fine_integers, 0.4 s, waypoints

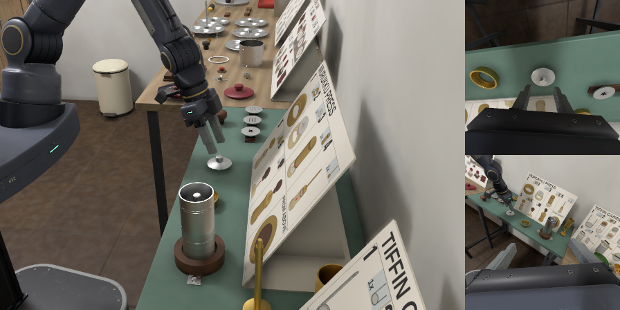R 316 -231 283, 78 45 -44, 62 -70 37, 110. L 541 186 64, 35 -2 -93, 3 100 -1, 46. Base. Camera 845 -669 567, -25 82 -51, 96 29 0
31583,-23076,28311,-23350,-12039,-16276,11000,54056,18639,6389,363,27786,-174,4619,0,0,0

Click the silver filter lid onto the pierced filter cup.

31575,-23102,28300,-23345,-12046,-16296,11000,54774,18625,3201,271,27733,-43,4619,0,0,2
